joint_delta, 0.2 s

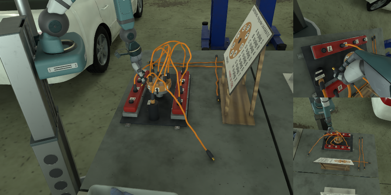R joints -5 37 139 -11 -88, 399 -1 1036, 24 -58 -78, 10 81 -58, 3, tips 22 33 124, 16 58 125, 7 45 63. Torso joints 887. Base. Camera 150 -1088 1660, 19 82 -55, 96 -27 -7

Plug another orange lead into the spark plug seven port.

R463538525276588497t499532485i506469484m500500500 B500500500
